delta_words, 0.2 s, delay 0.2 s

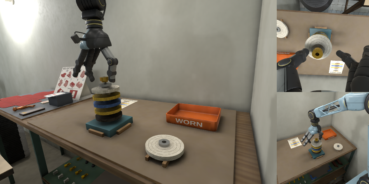R -154 56 574, 0 100 0, -83 0 55, 90, tips 0 -58 176, 30 124 157, 0 55 178, -30 125 157. Base. Camera 278, -2 22 98, 100 7 0

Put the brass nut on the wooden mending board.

R right 15 up 1 near 9 tipaway 0 close 1t500501500i500501499m500500500r500500500 B500500500
